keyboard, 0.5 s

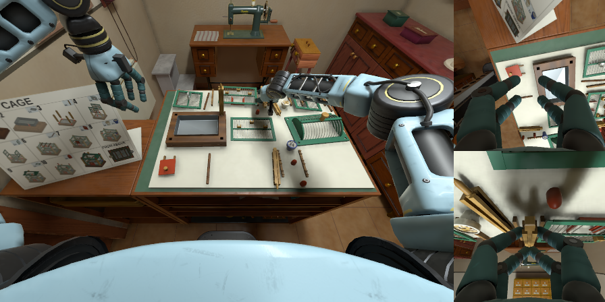R 183 471 601, 2 75 66, -100 0 2, 13, tips 19 -14 130, 19 15 130, -19 5 131, -19 -5 130. L -261 279 339, 0 100 0, 19 0 98, 26, tips 19 21 131, 19 -22 131, -19 -21 131, -19 21 131. Base. Head 0 57. Camera 539, 0 84 54, 100 0 0

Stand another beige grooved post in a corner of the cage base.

R> a41 r57 s80 q11 x13 thumb 0 6 -5 index 0 -10 -8 middle 0 -8 -9 ring 0 8 -9 L> d98 r27 w8 e9 z7 thumb 0 5 0 index 0 -3 0 middle 0 -4 0 ring 0 3 0
